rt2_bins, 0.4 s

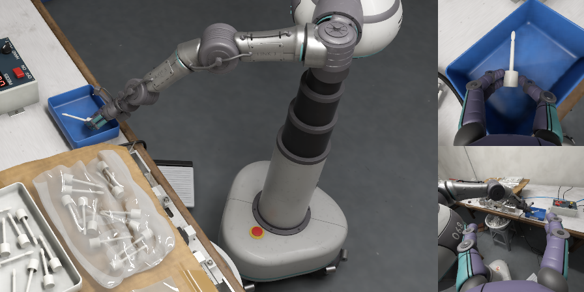R 237 -102 1138, 29 92 -26, 95 -31 -2, 83, tips 0 -50 96, 8 49 97, -8 49 97. L 526 268 781, 67 8 -73, -3 -99 -14, 16, tips 0 14 97, 8 -13 97, -8 -13 97. Camera 131 1384 2107, 5 -65 -76, -97 -21 12

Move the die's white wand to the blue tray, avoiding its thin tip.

0 128 128 128 128 128 128 0 128 128 128 128 128 128 128 128 128 106 126 173 128 128 128 177 128 132 128 128 125 128 128 125 128
